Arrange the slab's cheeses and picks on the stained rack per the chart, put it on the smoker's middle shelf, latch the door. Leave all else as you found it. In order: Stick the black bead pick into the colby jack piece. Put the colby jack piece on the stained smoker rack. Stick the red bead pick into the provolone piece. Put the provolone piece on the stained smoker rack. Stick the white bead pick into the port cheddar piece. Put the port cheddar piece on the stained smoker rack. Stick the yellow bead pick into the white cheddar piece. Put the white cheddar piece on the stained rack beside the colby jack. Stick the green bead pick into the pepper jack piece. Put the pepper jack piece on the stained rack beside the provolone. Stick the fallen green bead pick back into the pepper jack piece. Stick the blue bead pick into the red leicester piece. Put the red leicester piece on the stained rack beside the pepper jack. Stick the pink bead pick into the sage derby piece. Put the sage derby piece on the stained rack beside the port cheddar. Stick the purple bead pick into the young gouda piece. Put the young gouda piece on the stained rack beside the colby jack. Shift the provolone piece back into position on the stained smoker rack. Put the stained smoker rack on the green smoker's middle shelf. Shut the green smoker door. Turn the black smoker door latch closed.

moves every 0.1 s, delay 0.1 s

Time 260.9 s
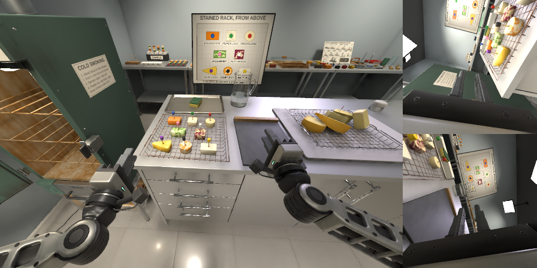C540 R552571335501500600500400500022e613576241 L445578322501500600500600500022e378569239 E500540

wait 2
R496505499499500500500 L497506504499501500500
R490512498498501500500 L493514510497501500500
R481524496497502500500 L486527519495503500500
R474534494496503501500 L480537526493504501500
R468542493494504501500 L477542529492504501500
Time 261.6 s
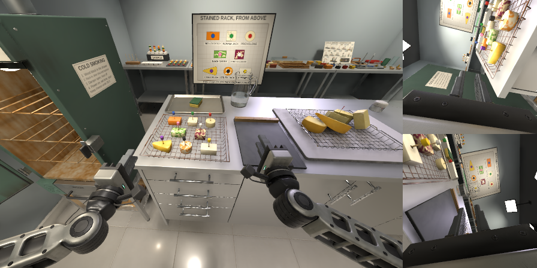C540 R547578333503503600500400503022e608582242 L441587328504505600500600495022e377567240 E500540

R465545492493504500500 L479541528492504500500
R465544492494503500500 L484532521494504500500
R469539492495503500500 L490520513496503500500
R478528494496502501500 L495509506
R487518497497501501500
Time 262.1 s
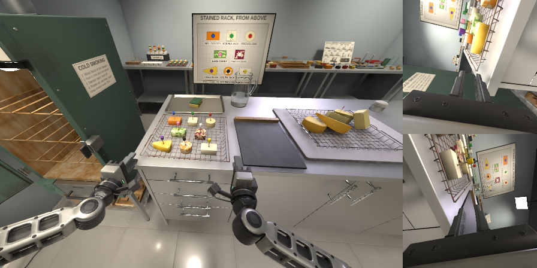C540 R530600330510513599501401513022e588597240 L432603339510515598499599485022e377566241 E500540

R495509499
R499503499499500500500
R500499500
R500499500
R500500501
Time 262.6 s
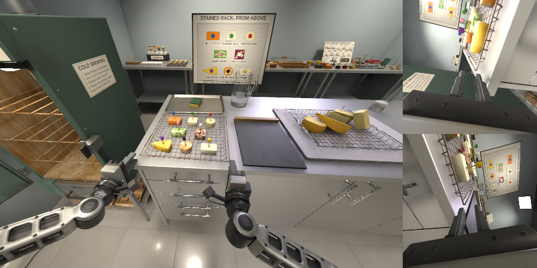C540 R527603329510516598502401516022e585600240 L432603339510516598499599484022e377566241 E500540

R501502503 L501502502
R501505506e502498506 L501505505
R502508512 L502509510500499501500
R502510516 L502511515
R502507520501499500500 L502508518501499500500
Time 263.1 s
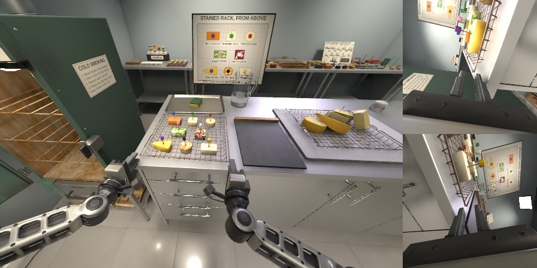C540 R528606333510516598502401516022e585599242 L433606342510516598498599484022e378568243 E500540

R502503521502499499500 L502503520502500499500
R502500521504500499500 L502500521504500499500
R501500520504500500500 L501499520505500500500
R501500516503500500500 L501500515503500500500
R501500510502500500500 L501500510502500500500
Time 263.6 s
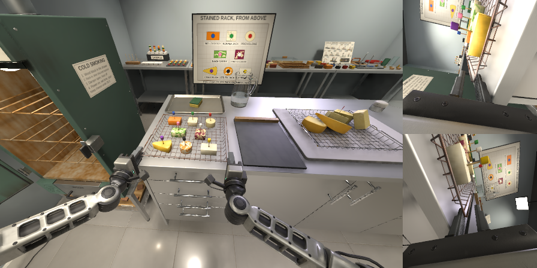C540 R529607344510510599501401510022e583599247 L434607352509510599499600490022e384575247 E500540

R500500505
hold
R500500500 L500500500
R500500499500500500478 L500500500500500500478
hold
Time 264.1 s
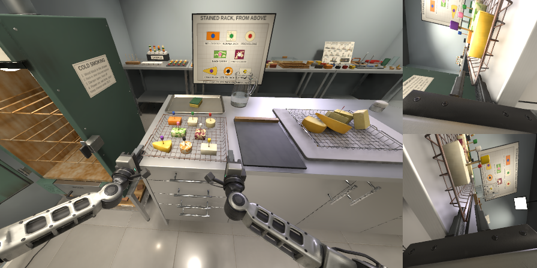C540 R529607346510509599501400509022e582599249 L434607354509509599499600491017e385577249 E500540

R500499500
hold
hold
hold
hold
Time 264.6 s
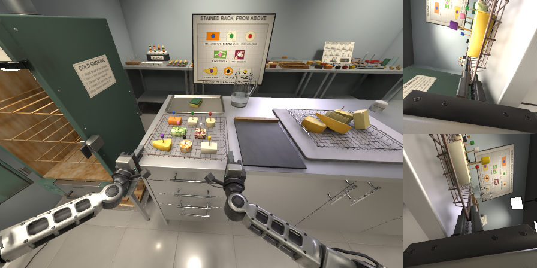C540 R529606346510505599500400505008e582599249 L434606355509505599499600496007e386578249 E500540

hold
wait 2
R500503499497500501500 L500504499497500500500
R500502498499500500500 L500503498499500499500
R500500497501500500500 L500501497501500499500
R500498497503500500500 L500498497503500500500
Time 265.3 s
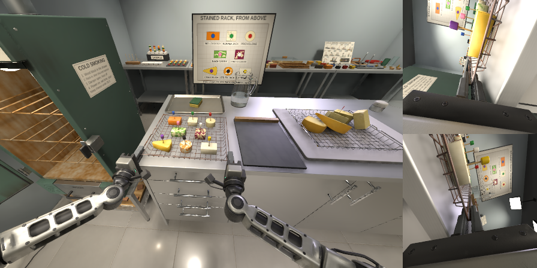C540 R529607345510503599500400503007e582599248 L434607354509503600499600497007e386578248 E500540

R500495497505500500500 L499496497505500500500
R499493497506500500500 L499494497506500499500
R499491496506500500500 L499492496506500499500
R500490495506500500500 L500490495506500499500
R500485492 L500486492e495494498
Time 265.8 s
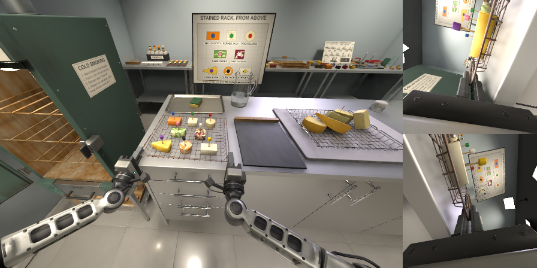C540 R529605343510495599499400495007e582599247 L434605352510495599500600505006e386579246 E500540

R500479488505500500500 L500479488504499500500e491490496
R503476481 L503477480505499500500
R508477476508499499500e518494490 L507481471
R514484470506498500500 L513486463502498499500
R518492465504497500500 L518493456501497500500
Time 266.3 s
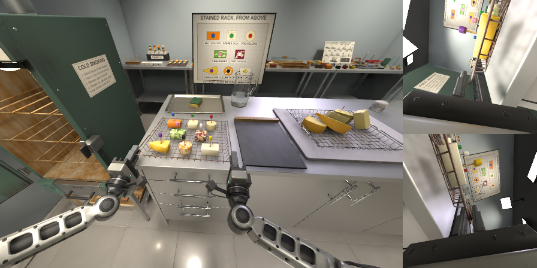C540 R530597335509493599499400493014e587598243 L435597343509491599500600509010e382575243 E500540

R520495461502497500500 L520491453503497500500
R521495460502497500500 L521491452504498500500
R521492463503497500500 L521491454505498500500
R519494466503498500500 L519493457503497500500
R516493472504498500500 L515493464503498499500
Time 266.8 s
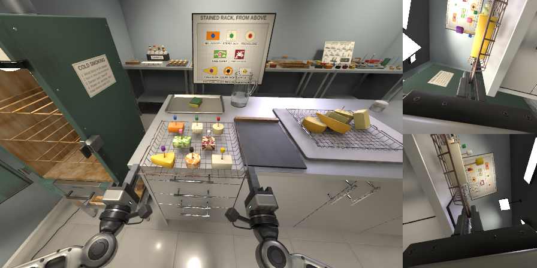C540 R540594315503493600499400493007e603588230 L445595319503492600499600508007e382576232 E500540

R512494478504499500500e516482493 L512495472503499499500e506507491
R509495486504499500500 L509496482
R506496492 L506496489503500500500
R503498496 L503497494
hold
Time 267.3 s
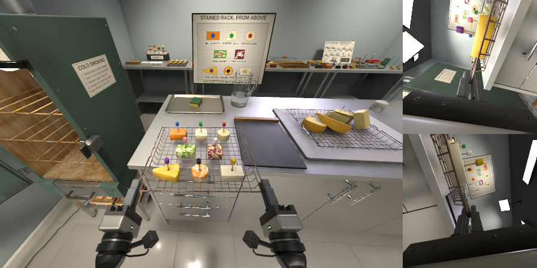C540 R546593305501493600500400493007e611579225 L451593305500492600499600508007e385579227 E500540

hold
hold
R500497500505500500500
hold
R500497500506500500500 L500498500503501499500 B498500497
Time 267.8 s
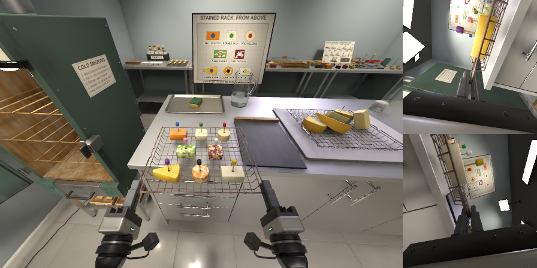C540 R546593304501492600500400492007e611579225 L451593305500492600499600508007e385579227 E500540

B494500492
B490500485
B486500478
B481501472
R501497500505500500500 L501498499 B477501466
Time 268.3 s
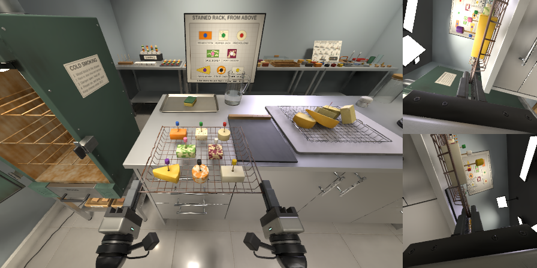C541 R546593304501491600500400491007e611579227 L451593305500491600500600509007e385579226 E500540

L501497498503501500500 B473501461
R501497499 B469501455
R501497499505501501500 B466501450
L500498499 B462502444
B459502440
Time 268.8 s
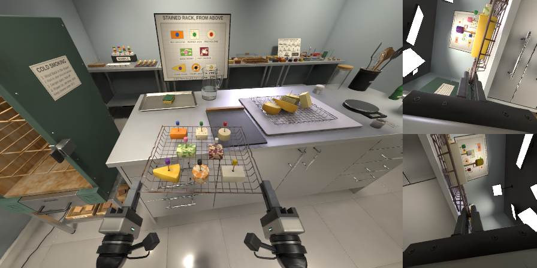C540 R546593304501490600500400490007e611579229 L451593305500490599500599510007e385580226 E500540

B456503435
L500498499 B454503431
B451504427
B449504424
L500498499 B447504422
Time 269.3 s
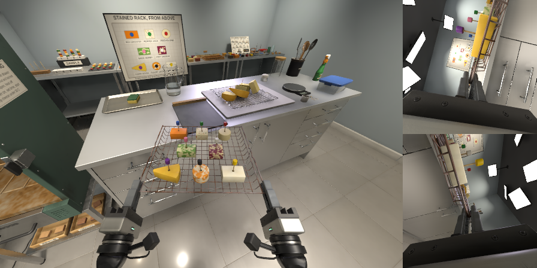C541 R546593304501490600500400490007e611579231 L451593305501490600500600510007e385579226 E500540

B445504419
R500497500504500501500 B444504417
B443504415
L500498499 B442504414
B441505414
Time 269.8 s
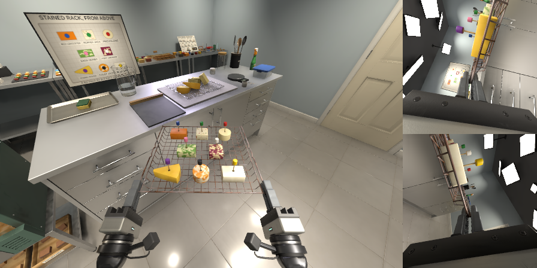C541 R547593304501490600501400490007e611579231 L451593305501490600500600510007e385580226 E500540

B441505414
B442505414
B443504414
B443504416
R500497500504500501500 L500498499502501501500 B444504418
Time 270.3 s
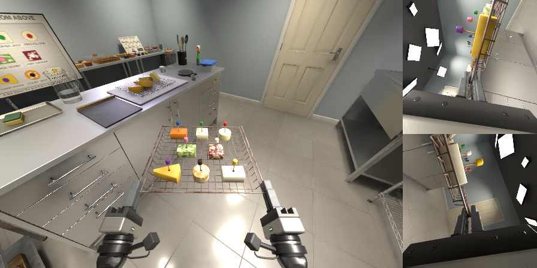C541 R547593304501490600501400490007e611579231 L451593305501490600500600510007e385580226 E500540

B446504420
B448504422
R500497501504500501500 B450504425
R499497500 B452503429
B454503433
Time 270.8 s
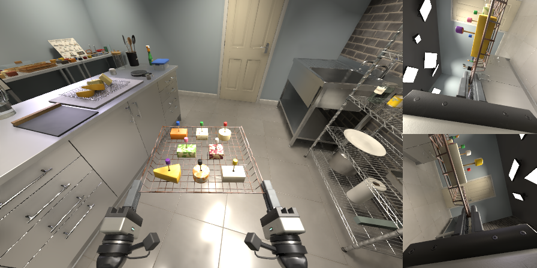C540 R547593304501491600502400491007e611579230 L451593305501491600499600509007e385580227 E500540

L499498500502500500500 B457503437
R499498500503500501500 B460502441
L499498500502500499500 B464501446
R500497501 L500498500503500499500 B468501452
R500497501 B471501457
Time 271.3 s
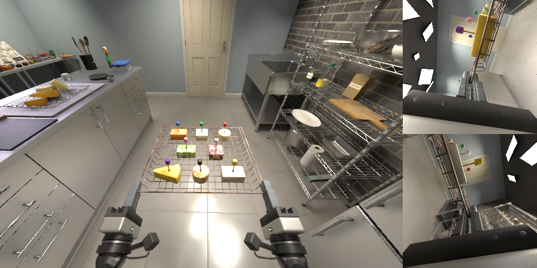C540 R546593304501491600503400491007e611579228 L451593305501491600499600509007e384579227 E500540

B475501463
R500498500504500500500 B479501468
L500498500503500499500 B483501475
L499498500 B487500481
R499497500504500499500 B491500487
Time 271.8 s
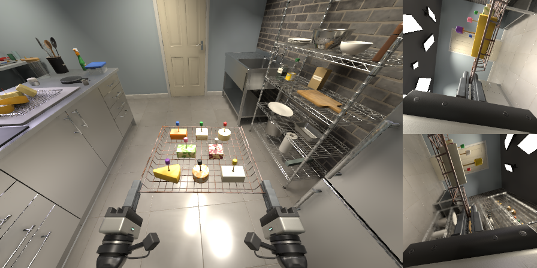C540 R547593304501491600502400491007e611579226 L451593305501490600500600510007e385580227 E500540

B495500493
R499498501504500499500 B498500500
R500498501505500499500 B499500506
B497500512
L500498499 B495500518
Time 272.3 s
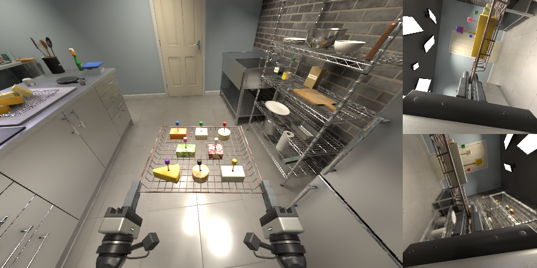C541 R546593304501490600501400490007e611579224 L451593305500490599500599510007e385579227 E500540

R500497499504500499500 B494500524
R499497500 B492500530
B491499536
B489499541
L500497499 B488499546
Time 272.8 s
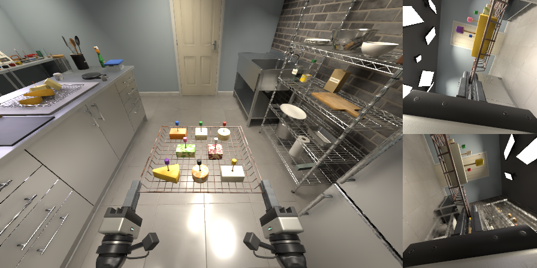C540 R546593304500490600500400490007e611579224 L451593305500490599500599510007e385579229 E500540

L500498499 B487500552
B486500557
L500498499 B484499561
B483499565
L500497499502500499500 B482499569
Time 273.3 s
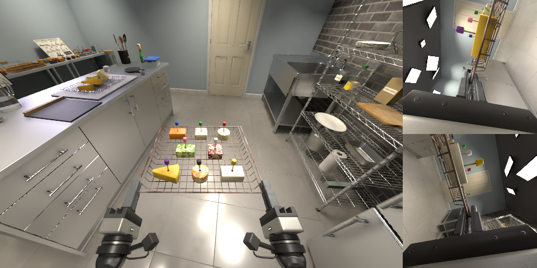C541 R546593304500490600500400490007e611579223 L451593305500490599500599510007e385579230 E500540

R500497500 B482499572
R500497500505501499500 B481498575
B480498578
B479498581
B479499583
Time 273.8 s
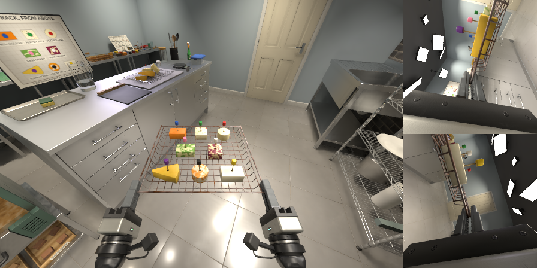C540 R546593304500490599500401490007e611580223 L450593305500490599500599510007e385579231 E500540

B479499585
B478498586
B478498587
B478498587
B478498587
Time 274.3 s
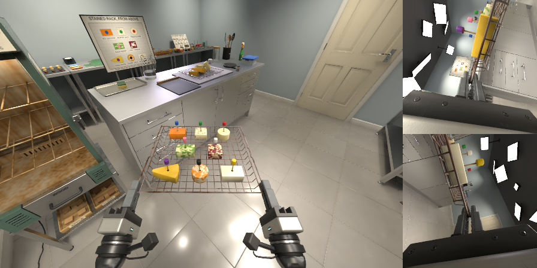C540 R546593304500490599499401490007e611580222 L450593305500490599500599510007e385579232 E500540

R500497500504501499500 B478498586
B478499585
B479499584
B479498582
B480498580
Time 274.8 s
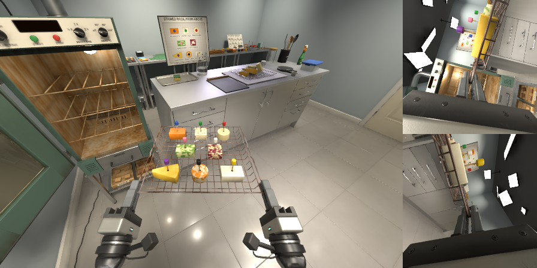C540 R546593304500490600499400490007e611580222 L450593305500490599500599510007e385579231 E500540

L501498499 B480499577
R501497500505501500500 B481499574
B482499571
B483499567
L501498500501500499500 B484499563
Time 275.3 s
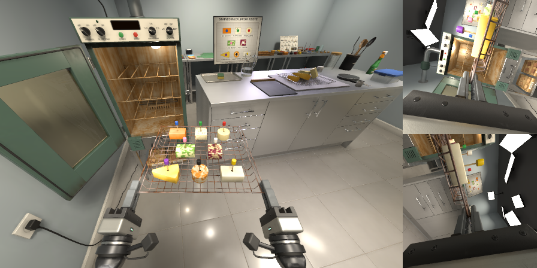C540 R546593304500490599499401490007e611580223 L450593305500490599500599510007e385579230 E500540

B485499559
R501497500505501501500 B486499554
B488499549
B489499544
L501499500502500500500 B490500539
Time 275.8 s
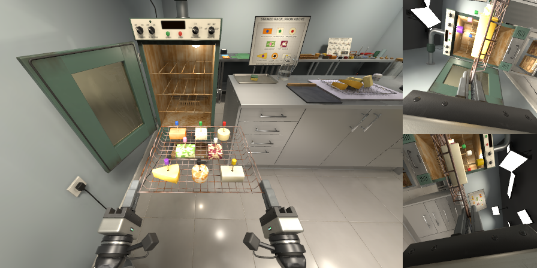C540 R546593304500490599500401490007e611580224 L451593305500490600501600510007e385579229 E500540

B491500533
B493500527
B495500521
B496500515
R501497499 L501498500 B498500509
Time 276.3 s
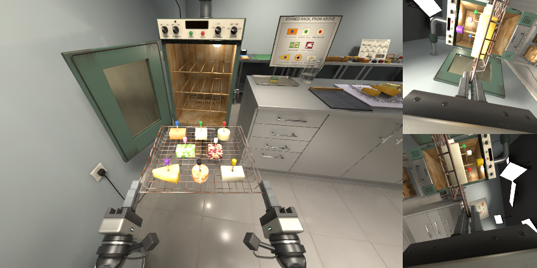C540 R546593304500490599500401490007e611580224 L451593305500490599500599510007e385580227 E500540

R501497499
hold
hold
hold
R500499499505501499500 L500499499501500499500
B503500500
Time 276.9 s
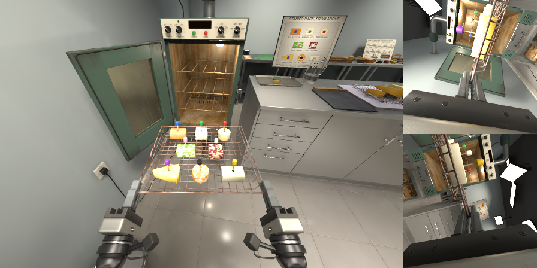C540 R546593304501490599500401490007e611579225 L451593305500490599500599510007e385580227 E500540

B509500500
B519500500
B529500500
B538500500
B545500500
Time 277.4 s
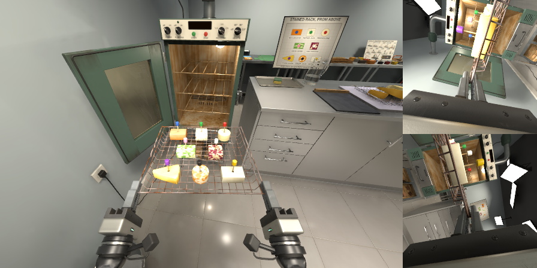C540 R546593304501490599499401490007e611580225 L451593305500490600501600510007e385579227 E500540

B552500501
B558500501
B563500500
B567500500
B569500500
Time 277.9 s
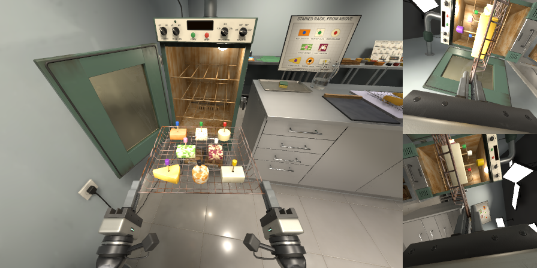C540 R546593304501490599499401490007e611580225 L451593305500490600501600510007e385579227 E500540

L500498500 B570500500
B570500500
B568500501
B565500501
B561500500
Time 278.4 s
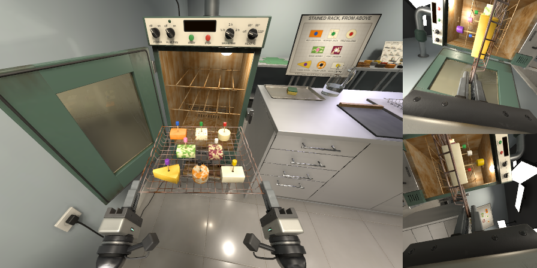C541 R546594304501490599499401490007e611579224 L451593305500490600501600510007e385579226 E500540

B555500500
B548500500
B541500500
B533500500
B524500500
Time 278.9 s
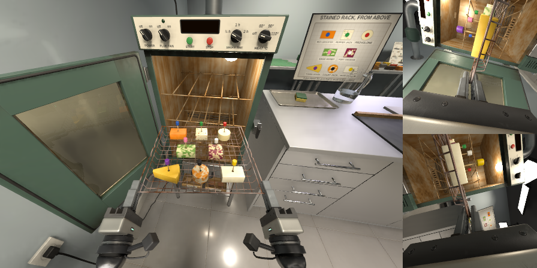C541 R546594304501490599499401490007e611580224 L451593305500490600501600510007e385579226 E500540

B515500500
hold
hold
hold
hold
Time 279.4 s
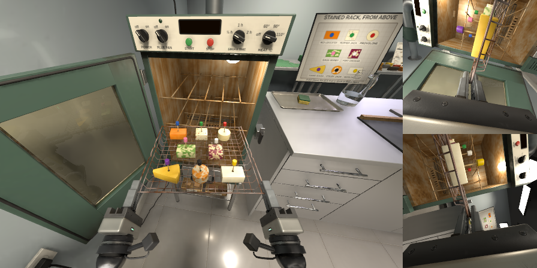C541 R546594304501490599499401490007e611580224 L451593305500490600501600510007e385579227 E500540

hold
R499498502 L499499504501501499500
R499497505505502500500 L499499510
R497496511505503500500 L498498519502503499500
R496495516506504500500 L497497528503504499500
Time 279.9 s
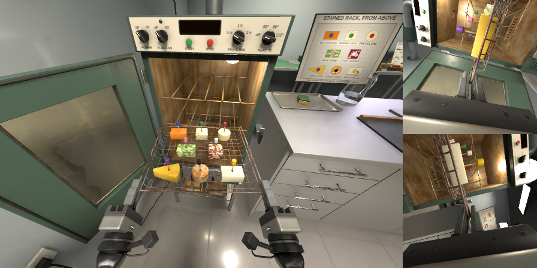C540 R546594305502490599499401490007e610581225 L451593307501491600501600509007e385579228 E500540

R495494521506505500500 L496496536503505500500
R494493524506506500500 L495495541503506500500
R493494525506506501500 L495495543503506500500
R494494525506506500500 L496495543503506500500
R496495527506505500500e486512518 L498495543502505500500
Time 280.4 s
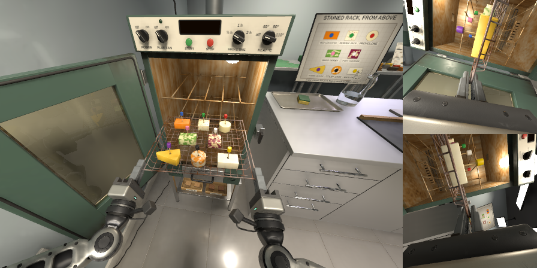C540 R543592316511488599498401488007e601590229 L448592326511488599502599511007e383577236 E500540

R499495530506503500500 L500495543502503499500
R503496537 L503497544
R506497543 L505498545e516510528
R507497546 L506498547
R508497547 L507497548
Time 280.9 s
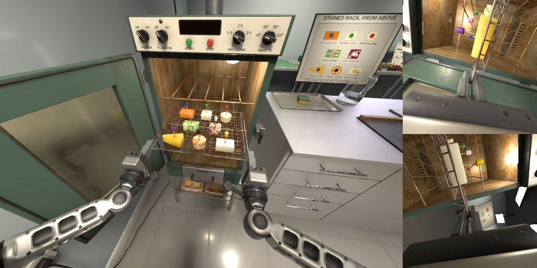C540 R543592335516487598498401487007e594594241 L449592350515487598503599512007e389581249 E500540

R508497548 L507498548
R508497548e493495529 L507497548
R508497547 L507498548
R508497547 L507498548
R508497546 L507498547
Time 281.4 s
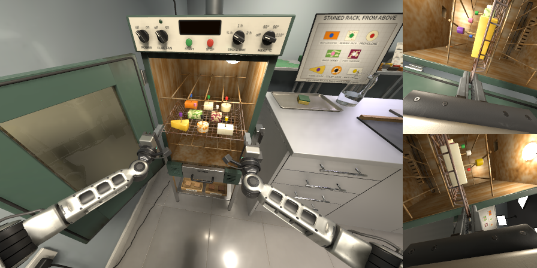C541 R548592361516487598498401487007e589593256 L454592376516487598503599513007e402585265 E500540

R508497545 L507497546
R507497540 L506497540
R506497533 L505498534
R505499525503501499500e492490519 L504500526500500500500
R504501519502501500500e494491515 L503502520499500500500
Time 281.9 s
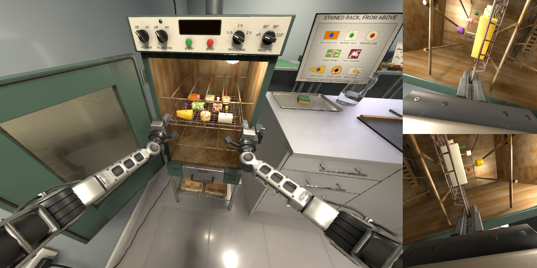C541 R551592384516487598498401487007e581590269 L457592398516487598503599513007e418581281 E500540

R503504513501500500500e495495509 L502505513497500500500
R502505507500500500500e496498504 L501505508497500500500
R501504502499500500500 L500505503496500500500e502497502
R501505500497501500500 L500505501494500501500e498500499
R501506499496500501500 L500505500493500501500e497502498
